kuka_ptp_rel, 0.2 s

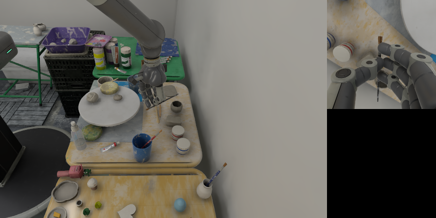R joints 14 55 28 85 -51 52 -111, 706 35 711, 8 -4 -100, -58 81 -8, 0, tips 0 -7 174, 30 2 176, 0 11 178, -30 2 175. Torso joints 645. Camera 685 -603 1254, 7 73 -68, 100 -4 6

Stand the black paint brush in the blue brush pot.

PTP_REL {A1 0.38, A2 -1.84, A3 -0.68, A4 2.35, A5 -0.31, A6 -2.99, A7 9.73}
GRIP(0.2)
